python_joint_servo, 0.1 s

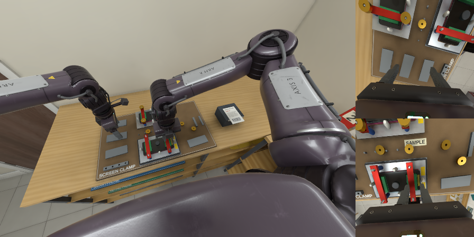R joints 102 21 -112 112 -70 4 -2, 397 -48 95, 0 0 -100, 1 -100 0, 27. L joints 109 36 -118 99 -71 12 71, 496 181 122, 0 -1 -100, -98 -17 0, 83. Torso joints 770. Base. Camera 127 -17 622, 57 -16 -81, -27 -96 0
right.servo_j([1.787, 0.375, -1.947, 1.947, -1.222, 0.073, -0.032])
right.gripper.move(0.027)
left.servo_j([1.899, 0.635, -2.067, 1.728, -1.231, 0.213, 1.240])
left.gripper.move(0.083)
torso.move(0.770)
base.move(0.000, 0.000, 0.000)

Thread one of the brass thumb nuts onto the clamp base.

right.servo_j([1.895, 0.498, -1.996, 2.049, -1.204, 0.126, -0.065])
left.servo_j([1.849, 0.477, -1.993, 1.670, -1.252, 0.212, 1.662])
left.gripper.move(0.046)
